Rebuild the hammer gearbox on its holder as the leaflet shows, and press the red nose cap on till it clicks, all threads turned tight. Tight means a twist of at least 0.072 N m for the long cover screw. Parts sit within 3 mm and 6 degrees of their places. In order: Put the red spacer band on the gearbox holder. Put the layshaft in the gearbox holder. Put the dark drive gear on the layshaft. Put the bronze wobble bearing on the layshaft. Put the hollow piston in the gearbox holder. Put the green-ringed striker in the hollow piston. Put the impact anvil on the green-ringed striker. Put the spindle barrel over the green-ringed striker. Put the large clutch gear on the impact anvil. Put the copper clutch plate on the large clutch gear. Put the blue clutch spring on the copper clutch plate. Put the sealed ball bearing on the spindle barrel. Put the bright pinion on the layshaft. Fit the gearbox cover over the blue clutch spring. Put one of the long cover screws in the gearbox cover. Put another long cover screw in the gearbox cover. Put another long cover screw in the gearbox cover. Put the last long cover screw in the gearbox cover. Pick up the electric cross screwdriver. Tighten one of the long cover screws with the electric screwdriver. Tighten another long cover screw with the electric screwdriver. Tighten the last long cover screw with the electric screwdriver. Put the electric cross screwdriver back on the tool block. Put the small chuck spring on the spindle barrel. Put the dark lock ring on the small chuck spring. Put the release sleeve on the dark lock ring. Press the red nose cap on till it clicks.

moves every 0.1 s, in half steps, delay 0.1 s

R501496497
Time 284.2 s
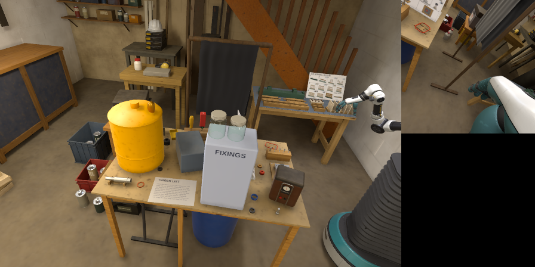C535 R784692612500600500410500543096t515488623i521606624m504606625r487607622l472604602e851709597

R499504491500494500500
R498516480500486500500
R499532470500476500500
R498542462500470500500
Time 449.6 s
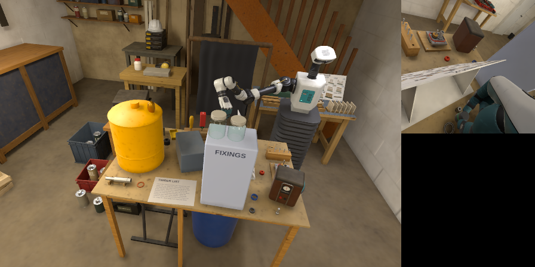C535 R554692580500600499541499409004t516533624i516559625m506545563r490543556l478542551e600680639

R504454502e506448494
R504456502e506448494
R505456501e505448492
R504456502e506448494
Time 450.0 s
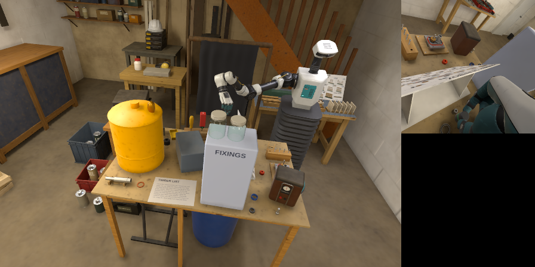C535 R554683580500600499541499409004t516533624i516559625m506545563r490543556l478542551e601670638

R504456502e506448494
R504456502500500500500e506448494
R505456501e506448494
R505458501e504450495
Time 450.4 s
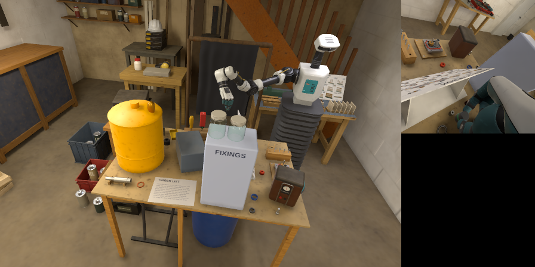C535 R554675580500600499541499409004t516533624i516559625m506545563r490543556l478542551e602660637

R505462501501500502500e503452498
R504470502e503458501
R504482502
hold
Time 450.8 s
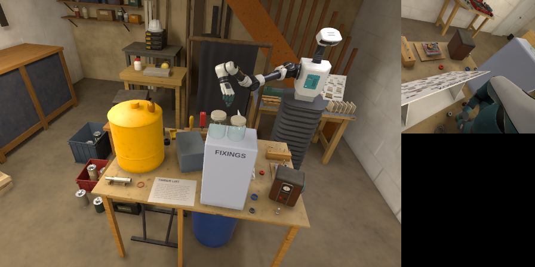C535 R554668580499600500541500409004t516533624i516559625m506545563r490543556l478542551e603651637

hold
hold
R505492501500500500500
hold
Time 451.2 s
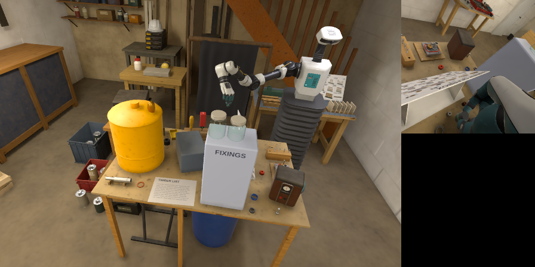C535 R554668580499600500541500409004t516533624i516559625m506545563r490543556l478542551e603651638

hold
B501501499
B502504497
B503507495
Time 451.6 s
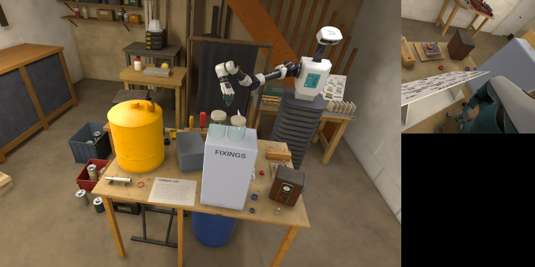C535 R554667580499600500541500409004t516533624i516559625m506545563r490543556l478542551e603651637

B505510493
R507494500500500500500 B507513490
R505494501 B509516488
B510519486
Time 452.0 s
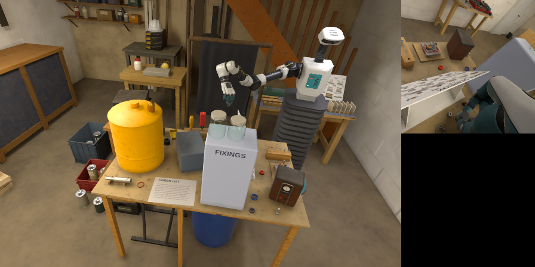C535 R555667580500600500539500408004t516533624i516559625m506545563r490543556l478542551e606651636

B512522483
B514525481
B515528479
Rt500515495 B516530477
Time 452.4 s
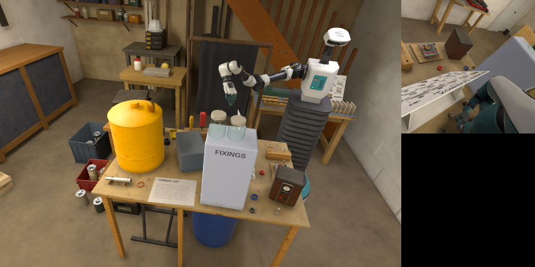C535 R559667581500600500535500406004t516533624i516559625m506545563r490543556l478542551e613651634

B518533475
B520536473
B522538470
B523541468
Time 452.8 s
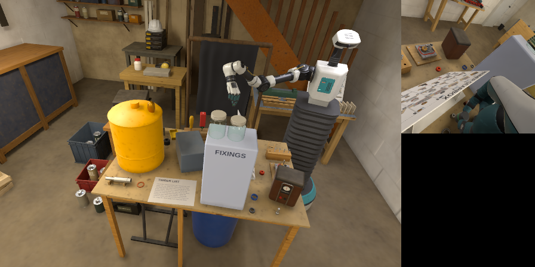C535 R564667581500600500528500404004t515533624i516559625m506545563r490543556l478542551e622651631

B524544467
B526546465
B527547463
B528550461
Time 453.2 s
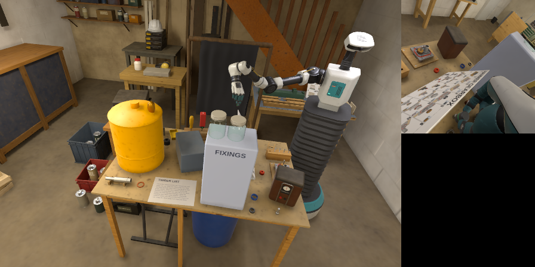C535 R572667581500600500518500402004t515533624i516559625m506545563r490543556l478542551e634651625

B529552461
B531553459
B532555457
B532556456
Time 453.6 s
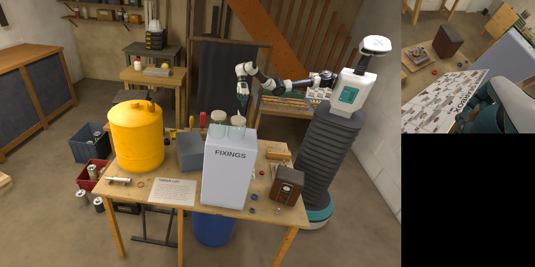C535 R580667581500600500506500400004t515533624i516559625m506545563r490543556l478542551e647651617

B534559455
B535560454
B536562452
B536563452
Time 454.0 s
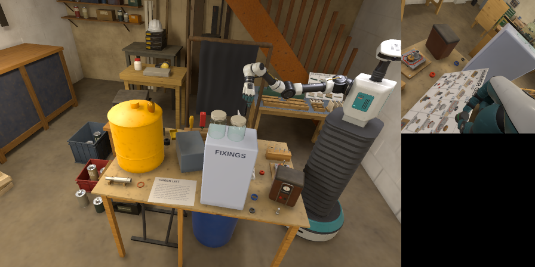C535 R590667579500600500492500400004t515533624i516559625m506545563r490543556l478542551e661651605

B536563451
B537564450
B538565450
B538566450
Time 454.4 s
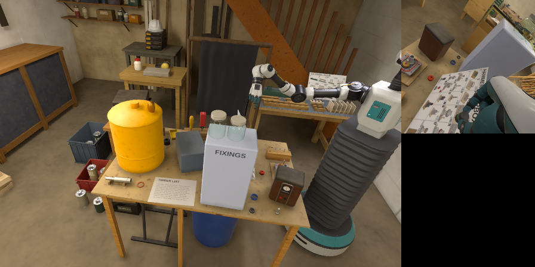C535 R600667575500600500478500402004t515533624i516559625m506545563r490543556l478542551e674651591

B539566448
B540567447
Rt502515495 B539566449
B539567449
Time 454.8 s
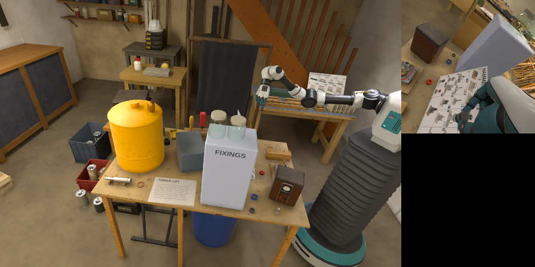C535 R610667569500600500463500407004t515533624i516559625m506545563r490543556l478542551e686651574

B538566449
B538566448
B539566449
B539566449
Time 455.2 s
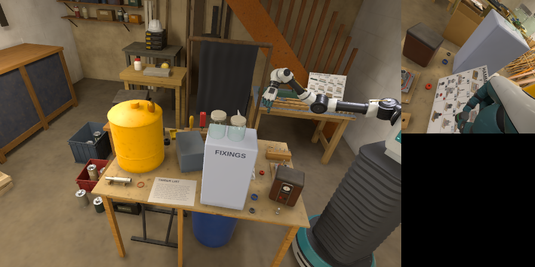C535 R619667563500600500449500414004t515533624i516559625m506545563r490543556l478542551e695650555

B538565449
B537565450
B537564451
B536562452
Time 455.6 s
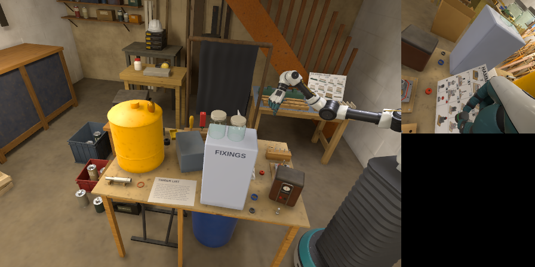C535 R627667554500600500437500423004t515533624i516559625m506545563r490543556l478542551e700650535

B536561452
B535560453
B534559455
B533558456
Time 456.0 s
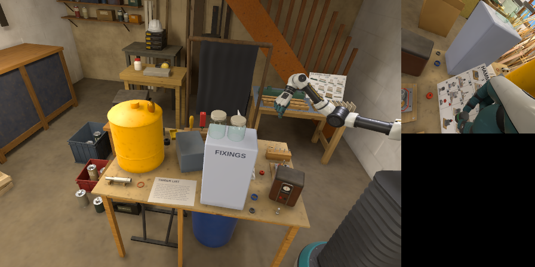C535 R633667546500600500426500433004t515533624i516559625m506545563r490543556l478542551e703650517

B532555457
B530553459
B529552460
B528550462
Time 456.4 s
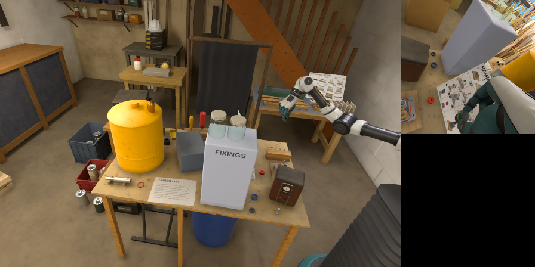C535 R637667537500600500418500443004t515533624i516559625m506545563r490543556l478542551e702650499

B528548463
B527547464
B525544466
B523542468
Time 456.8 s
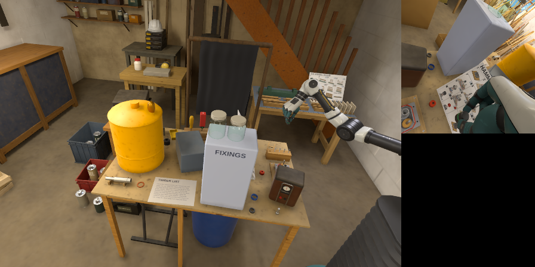C535 R639667530500600500412500452004t515533624i516559625m506545563r490543556l478542551e700650484

B521538470
B520536472
B519534474
B517532476
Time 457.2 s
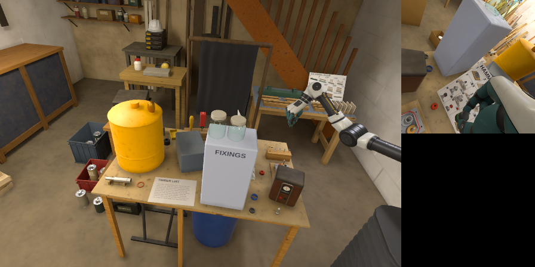C535 R641667523500600500408500461004t515533624i516559625m506545563r490543556l478542551e698650472

B515528479
B514525481
B513523482
B511520485
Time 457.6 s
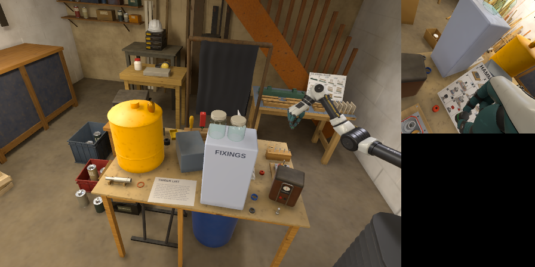C535 R642667518500600500406500467004t515533624i516559625m506545563r490543556l478542551e695650464

B509516488
B507514490
B505511492
B504507494
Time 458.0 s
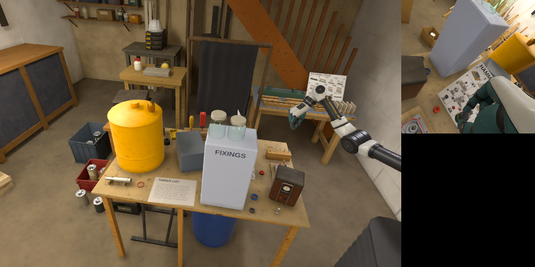C535 R642667516500600500404500471004t515533624i516559625m506545563r490543556l478542551e693650459

B503504496
hold
B503504497
B507508492
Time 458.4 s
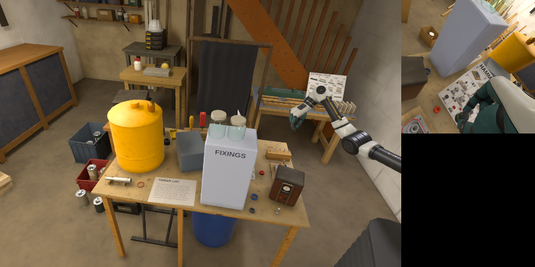C535 R642667515500600500404500472004t515533624i516559625m506545563r490543556l478542551e693650458

B512513486
B517519482
B522524477
B526528472
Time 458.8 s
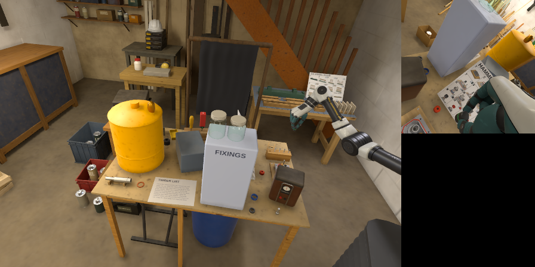C535 R643667514500600500403500475004t515533624i516559625m506545563r490543556l478542551e690651455

B530532469
B534536464
B538540460
B540543457
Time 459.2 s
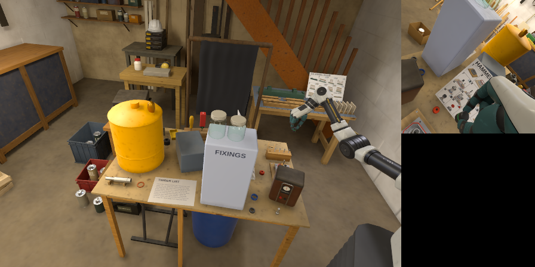C535 R642667512500600500401500485004t515533624i516559625m506545563r490543556l478542551e684651449

B544546454
B547548451
B549550450
B550552448
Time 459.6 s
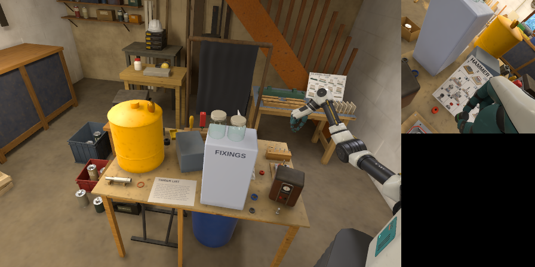C535 R641667509500600500400500498004t515533624i516559625m506545563r490543556l478542551e674651441

B551552447
B550552447
B550552448
B551552447
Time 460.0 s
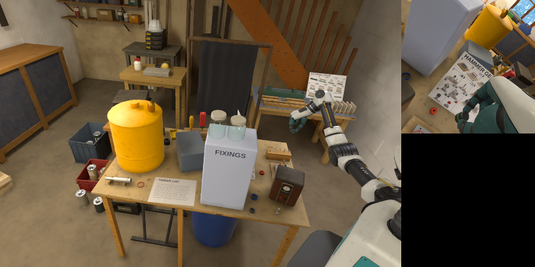C535 R638667506500600500401500514004t515533624i516559625m506545563r490543556l478542551e661650433

R498496497 B549550449
B547549451
B546548452
B543544455
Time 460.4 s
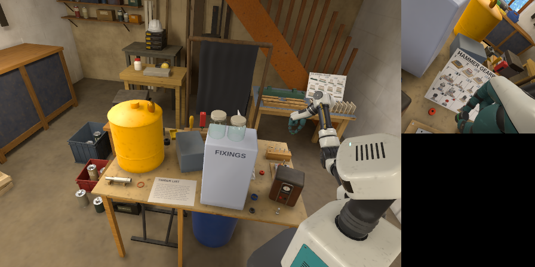C535 R637667504500600500404500529004t515533624i516559625m506545563r490543556l478542551e647650428

B540541458
B537539461
B533535465
B529531469
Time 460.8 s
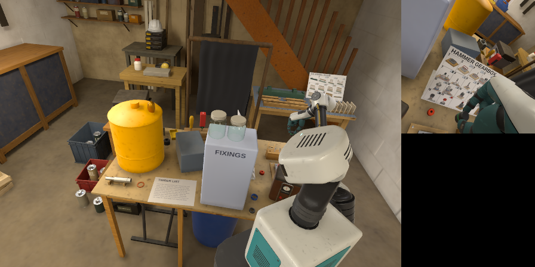C535 R635667502500600500409500541004t515533624i516559625m506545563r490543556l478542551e636650426

B525527473
B520522478
B515517483
B511512488
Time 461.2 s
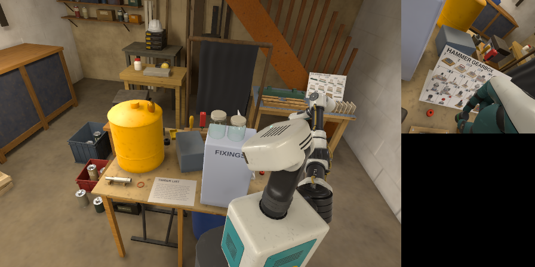C535 R633667501500600500413500548004t515533624i516559625m506545563r490543556l478542551e628650425

B507507493
hold
hold
hold
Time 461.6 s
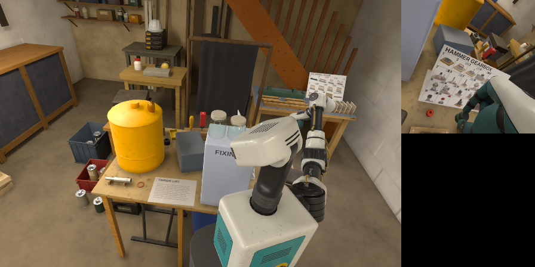C535 R633667501500600500414500551004t515533624i516559625m506545563r490543556l478542551e626650425

hold
hold
hold
hold
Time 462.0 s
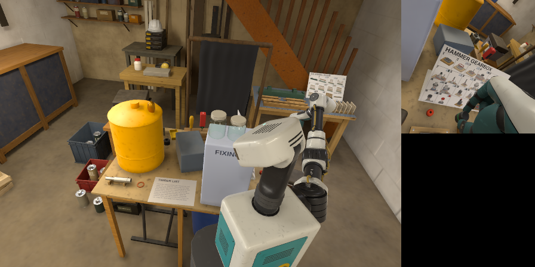C535 R633667501500600500414500550004t515533624i516559625m506545563r490543556l478542551e626651425

hold
hold
R502516496500506500500
R507540500500514500500
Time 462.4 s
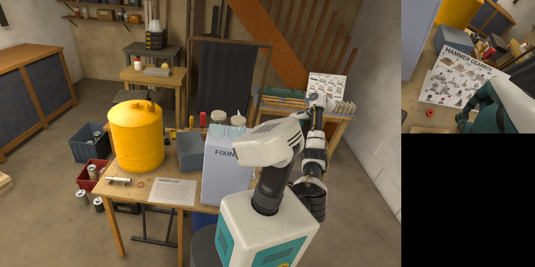C535 R633667501500600500414500550004t515533624i516559625m506545563r490543556l478542551e626651425

R513566502500522500500
R516582504500528500500
R519590505500530500500
R519592505502530499500
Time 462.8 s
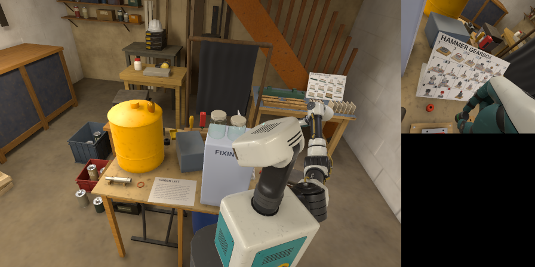C535 R636680502500600500422501562004t515533624i516559626m506545563r490543556l478542551e630659419

R519592505502532499500
R519592505502532499500
R522592506502532499500
R520592507500530500500
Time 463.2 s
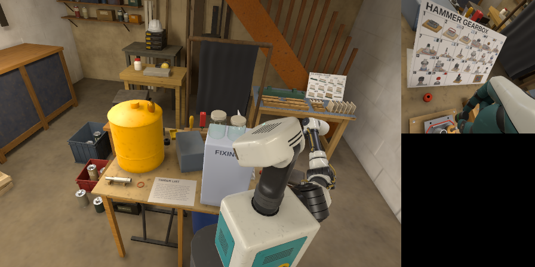C535 R640700504500600500438501578004t515533624i516559626m506545563r490543556l478542551e634668412

R520590507501530502500
R517586506502530499500
R515572502502524499500
R508550502502516499500
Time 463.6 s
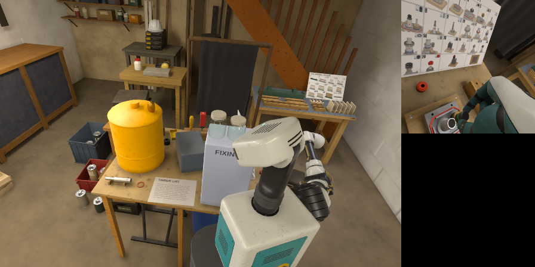C535 R645720506500600500456500590004t515533624i516559626m506545563r490543556l478542551e631675409

R504524500502510499500
hold
hold
hold
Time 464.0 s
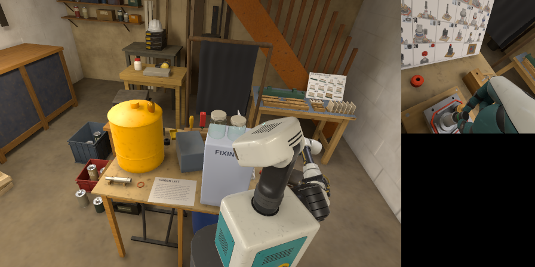C535 R646727507500600500464500593004t515533624i516559626m506545563r490543556l478542551e630677409

hold
R497500499
R497504502500498500500
R496504500500492500500
R497500499500486500500
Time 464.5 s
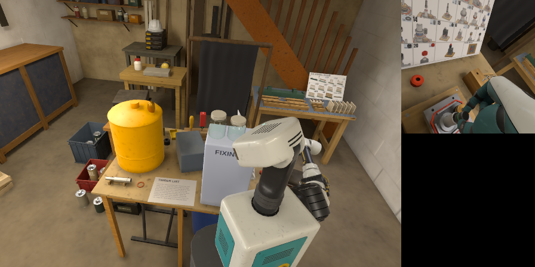C535 R646728507500600500463500593004t515533624i516559626m506545563r490543556l478542551e629677410

R498500497500482500500
R496498498500484500500
R497498495500496500500
R497498495500510500500
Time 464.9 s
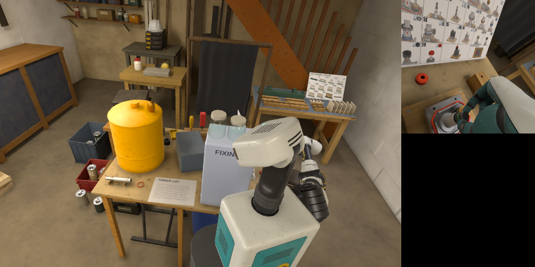C535 R646730507500600500453500588004t515533624i516559626m506545563r490543556l478542551e626673415

R499498494502518499500
R497496495502518499500
R497498495500518500500
R498498497500514500500
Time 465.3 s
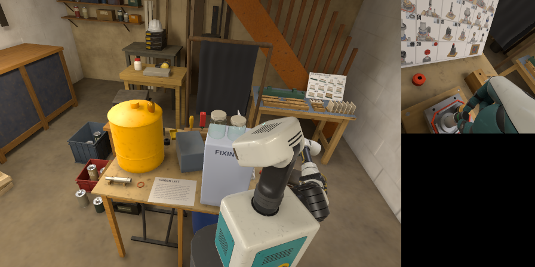C535 R646730507500600500462500593004t515533624i516559626m506545563r490543556l478542551e628677411

R498498497500508500500
hold
hold
R498502497
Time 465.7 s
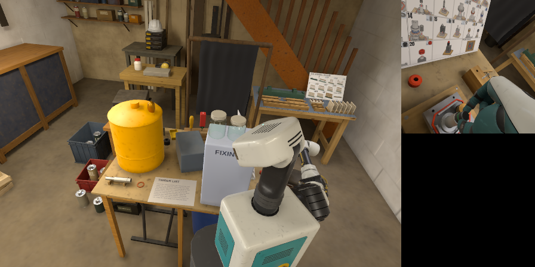C535 R646730507500600500468500595004t515533624i516559626m506545563r490543556l478542551e628678410

R498508497
R498506497
hold
hold
